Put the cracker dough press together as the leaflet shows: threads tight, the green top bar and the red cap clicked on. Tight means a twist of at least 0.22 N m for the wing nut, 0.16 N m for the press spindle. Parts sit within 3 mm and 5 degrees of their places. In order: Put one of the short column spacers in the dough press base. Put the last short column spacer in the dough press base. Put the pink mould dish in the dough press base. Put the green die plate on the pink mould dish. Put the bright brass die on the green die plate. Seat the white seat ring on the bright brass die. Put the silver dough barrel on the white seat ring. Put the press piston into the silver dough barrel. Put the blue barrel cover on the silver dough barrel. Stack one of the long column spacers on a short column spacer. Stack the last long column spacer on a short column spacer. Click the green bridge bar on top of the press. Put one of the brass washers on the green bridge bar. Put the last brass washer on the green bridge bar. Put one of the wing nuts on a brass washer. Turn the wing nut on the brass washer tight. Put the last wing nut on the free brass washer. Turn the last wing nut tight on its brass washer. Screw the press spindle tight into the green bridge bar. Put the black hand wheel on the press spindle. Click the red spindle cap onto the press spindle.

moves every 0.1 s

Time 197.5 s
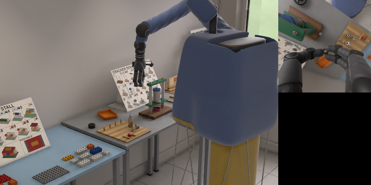C518 R502705914499600500474500404004t500485659i515510660m485514661e589583962

R529479540e548492511
R529487536e543497509
R523495526e532502508
R515499517e520504506
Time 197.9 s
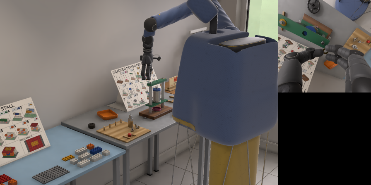C518 R512701928499600500474499404004t500485659i515510660m485514661e608581967

R508501507e509502503
R502500501t500502499i500501501
hold
hold
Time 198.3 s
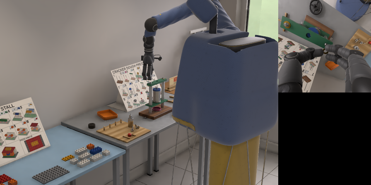C518 R514702930500600500473500404004t500485659i515510660m485514661e610581967

hold
hold
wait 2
R500498497
hold
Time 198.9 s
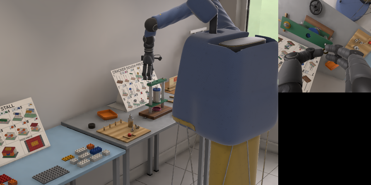C518 R514701930500600500473500404004t500485659i515510660m485514661e610581967

hold
hold
R501500499
R503501498499500501500
R504501497
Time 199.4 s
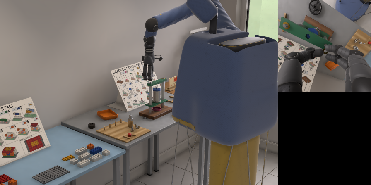C518 R515702930499600499473499404004t500485659i515510660m485514661e611581967

R505501497499500501500
R504501497
R504501498499499501500
R503501498
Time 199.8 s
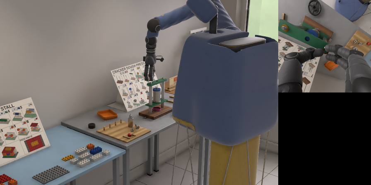C518 R517703929498600498474498403004t500485659i515510660m485514661e614583968

R502501498499500500500
R501502498
R501503498
R500504498
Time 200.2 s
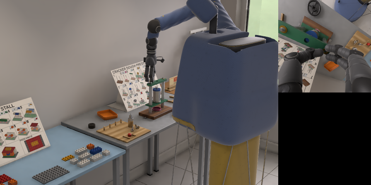C518 R517705929498600497474497403004t500485659i515510660m485514661e615584969

R500504498
R500504499
R500504499
R500503499
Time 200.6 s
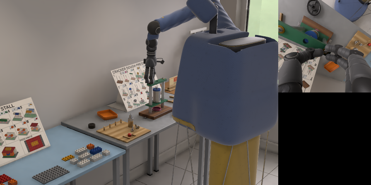C518 R517707929498600497474497403004t500485659i515510660m485514661e614586970

R500501498
hold
hold
Rm500496497
Rt500501500m500498499
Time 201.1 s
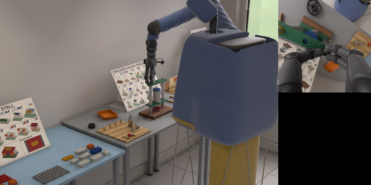C518 R517707929498600497474497403004t500485659i515510660m485514661e614586970

Rt500499500i500501500m500501500
R500498499t500498500i500502500m500502500
Rt500496500i500504500m500504500
R500497499t500498500i500504500m500502500
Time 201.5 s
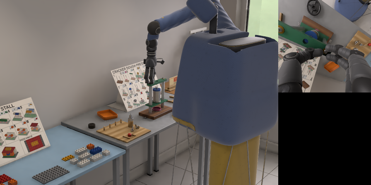C518 R517707929498600497474497403007t500483659i515512660m485516661e614586970

R499489498t500491500i500511500m500509500
R499480497500499500500t500487500i500516500m500513500e504489496
R496479490500493500500m500511500
R491483481501487500500
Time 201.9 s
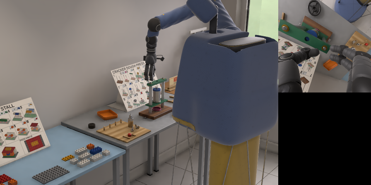C518 R517701927498600497479496402032t500472659i515526660m485527661e615582968

R487494471501480500500
R485504463500474500500m500501499e468495491
R485513460500472500500
R488518459500472500500
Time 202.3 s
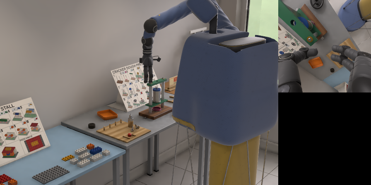C518 R511702913499600498515498401037t500469659i515529660m485529660e601578964

R490522460500472500500
R490524461500472500500
R490526461500471501500e460510489
R490527462500471501500
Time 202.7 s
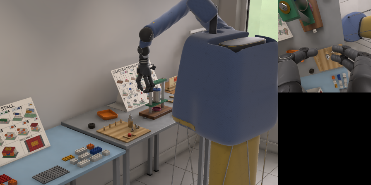C518 R507712898501600498551498414037t500469659i515529660m485529660e582582959

R491526462500472501500
R491526462500472501500
R490526462500472501500e460513483
R490526463500472501500
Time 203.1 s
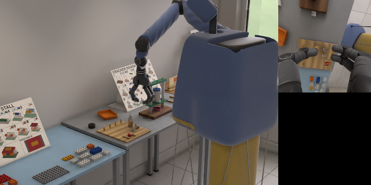C518 R502724882501600499583499444037t500469659i515529660m485529660e563588952

R490527464500472501500
R491531468500472501500
R490535479500474501500
R490537491500478501500e479525493
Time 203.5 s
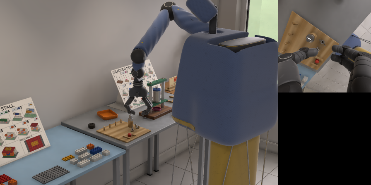C518 R498738867501600500599499484037t500469659i515529660m485529660e546597944

R493530501500485501500e489519498
R496520506500491501500e497514502
R498509504
hold
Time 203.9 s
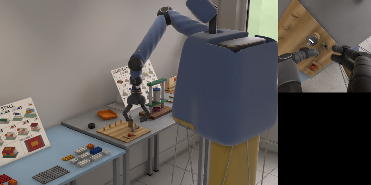C518 R495750868500600500600500505037t500469659i515529660m485529660e543603943

R500499499
hold
R500501499
R500506499
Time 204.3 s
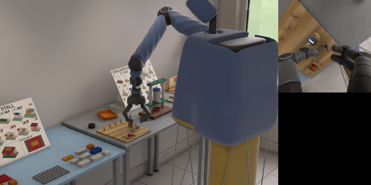C518 R495750868500600500600500505037t500469659i515529660m485529660e543603943

R500513499
R499518499
R499520499
R500517498
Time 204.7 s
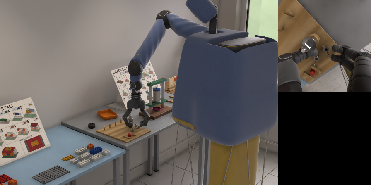C518 R494758868500600500600500505037t500469659i515529660m485529660e541609943

R501512498
R500506499
hold
hold
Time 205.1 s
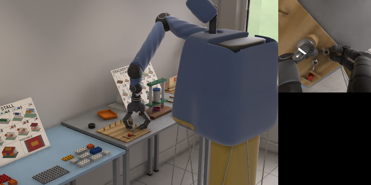C518 R495762868500600500600500505037t500470659i515529660m485529660e540612943

R500499499t500505500i500495500m500495500
hold
Rt500505500i500495500
Rt500503500i500495500m500495500
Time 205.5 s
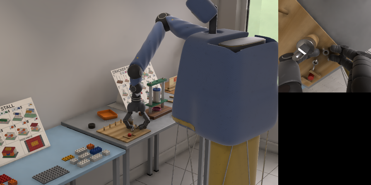C518 R495762868500600500600500505028t500474659i515525660m485525660e540612943

Ri500495500m500495500
Rt500502500i500495500m500495500
Rt500503500i500495500m500495500
Rt500504500i500495500m500495500
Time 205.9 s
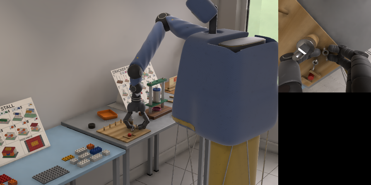C518 R495762868500600500600500505019t500477659i515518660m485519660e540612943

Rt500504500i500495500m500495500
Rt500504500i500495500m500495500
Rt500504500i500495500m500495500
Rt500504500i500495500m500495500
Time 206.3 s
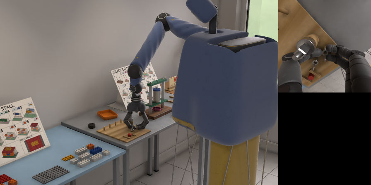C518 R495762868500600500600500505010t500481659i515513660m485514660e540612943

Rt500499500i500495500m500501500
R500500499t500501498i500499499m500499499
Rt500505497i500497498m500496498
Rt500508496i500496497m500493497
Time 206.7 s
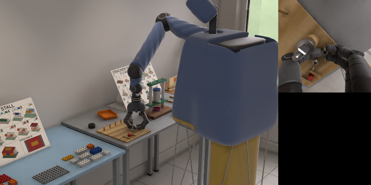C518 R495762868500600500600500505008t500481658i515511660m485513660e540612943

Rt500506497i500497498m500495498
Rt500506497i500496498m500495498
hold
hold
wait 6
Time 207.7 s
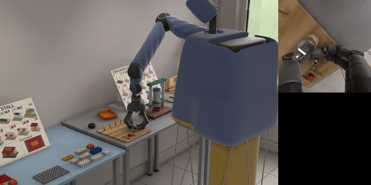C518 R495762868500600500600500505007t500482658i515511660m485513660e540612943

R500489499e503491501
R500478499e506482501
R500472499e507480500
R501472499500501500500e510480503
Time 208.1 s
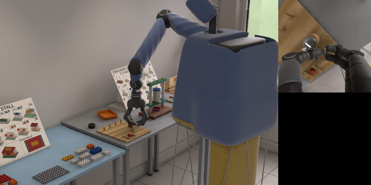C518 R495754868500600500600500505007t500482658i515511660m485513660e542606943

R501471500e511480503
R503469501500502499500e513478504
R507463504500504499500e518474505
R510457508500507500500i500495498m500494497e526470508
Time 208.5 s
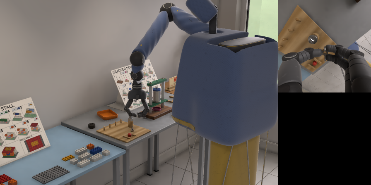C518 R496740870500600500600500501007t500482658i515511660m485513660e548595944

R516455515500511500500t500507497m500493496e536470514
R521457523500515499500t500508497i500494497e544472518
R522462532500518499500m500492496e550477521
R521466538500518499500e552483521
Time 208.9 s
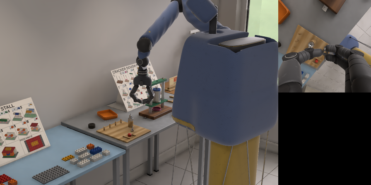C518 R505722880499600500598501479006t500483659i515510660m485513660e567582951

R520470542500518499500t500508496e554485520
R519473543500519499500e554487518
R520474543500519499500e554490516
R520473543500519499500e553491513
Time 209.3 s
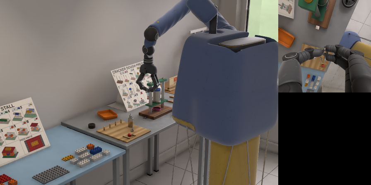C518 R514709900499600499588501453006t500483659i515510660m485513660e592575960

R521475543501519499500e551493511
R521477544501520499500e549496509
R520483546501520499500e547500509
R520489548501519499500e543504508
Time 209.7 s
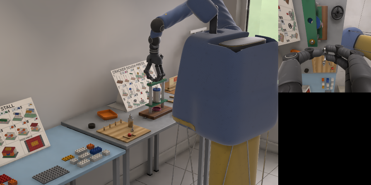C518 R523700920499600499570500428006t500483659i515510660m485513660e615573964

R519495550501519499500e539508508
R518499549501519499500e535511508
R516503547501517499500e530513507
R515506543501515499500e525513506
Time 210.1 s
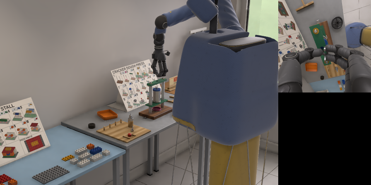C518 R531699942500600499547500412006t500483659i515510660m485513660e631577967

R512506533501512500500e518510504
R508504521501508500500e510508503
R503501509
R501500501501501500500
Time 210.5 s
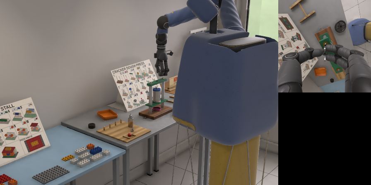C518 R535702953499600499535499406006t500483659i515510660m485513660e637580969

R500499499
R500499499501500499500
hold
hold
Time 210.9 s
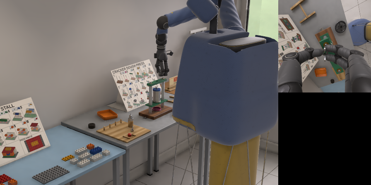C518 R535702954500600500535500406006t500483659i515510660m485513660e636580968

hold
R502500498501500501500
R504501498
R505501499
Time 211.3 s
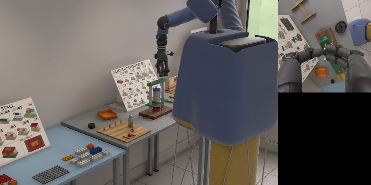C518 R536702954499600501535501406006t500483659i515510660m485513660e638581969

R504501499501500501500
R504502499
R503501499
R503501498501500500500
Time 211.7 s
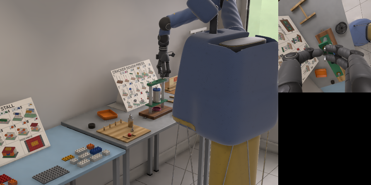C518 R538704954498600502535502406006t500483659i515510660m485513660e640582969

R502501498
R502502498
R501502499
R500499499
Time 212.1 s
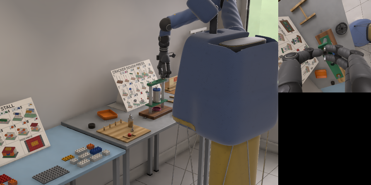C518 R538705954498600502535503406006t500483659i515510660m485512660e640582969

R500497498
hold
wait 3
R500498498501503500500
R500498498501519500500t500511494i500492495m500491495
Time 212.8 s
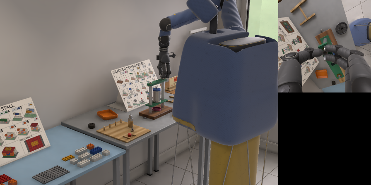C518 R538705954498600503529503404006t500483659i515510660m485512660e640582969

R500498498500537500500m500490495e501507503
R500499497500545500500
R500499497501547499500t500511493e496506503
R500498497501547499500
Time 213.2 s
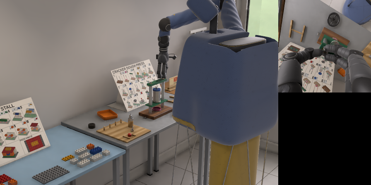C518 R539705954500600503463503407005t500483659i515509659m485512660e639585970

R500499497501547499500e496504502
R500499497500548500500
R500498497500548500500
R500499497500547499500e497507503
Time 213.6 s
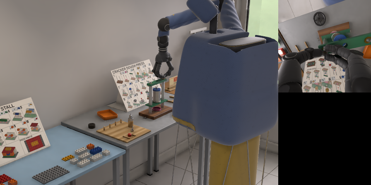C518 R539705954502600502414503448005t500483658i515509659m485513660e639587971

R499499497500547499500
R499499497500547499500e499507502
R499498497500538499500
R500495497500519499500e500497499
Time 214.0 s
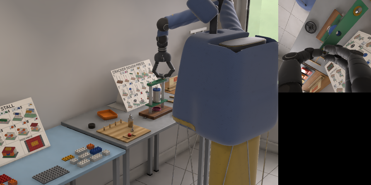C518 R538705953504600500401503515005t500483658i515509659m485513660e637589972

R500494497500505500500e500492497
hold
hold
R499496498t500508496i500494496m500490494
R499497498t500503499i500498499m500496498
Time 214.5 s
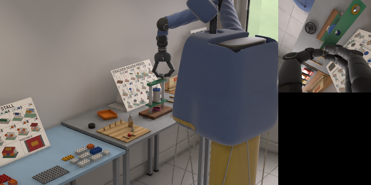C518 R539705953504600500402504517005t500484658i515509660m485513661e637587971

R500497498500500500500t500499500i500501500m500501500
Rt500498500i500502500m500502500
Rt500497500i500503500m500503500
Rt500496499i500504499m500504499
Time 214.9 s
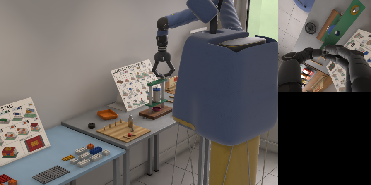C518 R539704953504600500402504517010t500481658i515512660m485516661e637586971

Rt500490500i500514500m500511499
R499497499t500483501i500520500m500518499
R496489499501500502500t500482508i500527512m500523511
R494481500501500504500t500480518i500523517m500521517
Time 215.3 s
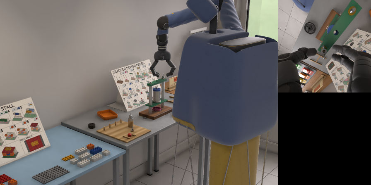C518 R538702953502600501402502517043t500466661i515531663m485533663e638586971

R494481500501500505500t500488515m500513514
R494486500500500504500t500494508
R494492500500500504500t500498502m500500501
R494497500501500504500
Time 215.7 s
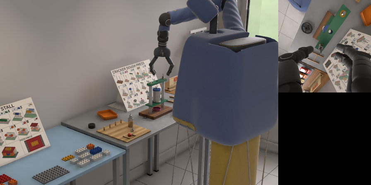C518 R535697954495600501402495517070t500453676i515546677m485546677e642585970

R495499499501500504500t500500499
R495499500501500503500e507503501
R496500500500500503500e506501500
R496500497500499502500e504503501
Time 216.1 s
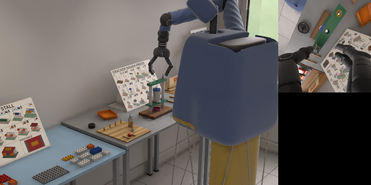C518 R533697954491600502402490517070t500453675i515546677m485545677e644586970

R492499487500494501500e495503502
R485499479500489501500e485500501
R478499484500487501500e479498500
R476499494500487500500
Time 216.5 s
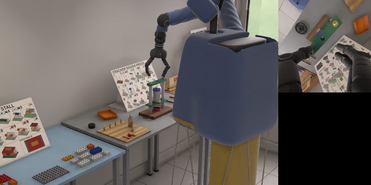C518 R527697949490599501401490503072t500451675i515546677m485545677e638585970

R481499506500487500500
R489499515500487501500t500503500
R503499518500487501500
R515499515500486501500t500502500
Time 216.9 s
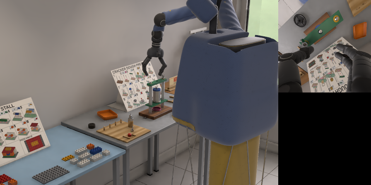C518 R523697955490599498402490481068t500455675i515546677m485545677e635585971

R523499505500486501500
R526499493500487500500t500498500e524501499
R522499481500487500500t500496500e517499498
R513498472500487500500t500495500e508499499
